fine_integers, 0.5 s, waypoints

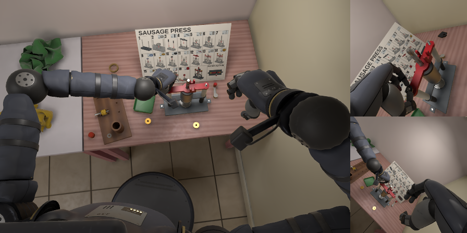R 401 -241 1351, 0 0 -100, 88 48 0, 33, tips 15 23 125, 24 71 125, 6 71 125, -10 41 66, -22 39 59. L 564 -41 966, 0 -1 -100, -91 42 0, 7, tips 18 -31 107, 18 -60 108, 6 -45 63, -10 -43 56, -22 -42 51. Base. Camera 208 -124 1869, 26 4 -96, 15 -99 0
40073,-24060,135143,-16008,-27006,15,3275,1495,2307,12463,2401,7082,12527,606,7082,12545,-982,4055,6575,-2154,3898,5931,56387,-4110,96630,16911,-26409,77,657,1751,-3097,10698,1796,-6041,10824,647,-4467,6319,-996,-4287,5611,-2204,-4222,5089,0,0,0

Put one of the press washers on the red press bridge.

40175,-23956,135165,-15915,-27084,-15,3271,1505,2242,12463,2320,7265,12548,602,7109,12542,-986,4051,6547,-2132,3900,5944,56407,-4043,96626,17128,-26346,-11,1168,1705,-2677,10699,1706,-6498,10834,648,-4469,6310,-1018,-4231,5596,-2155,-4181,5117,-1,0,3
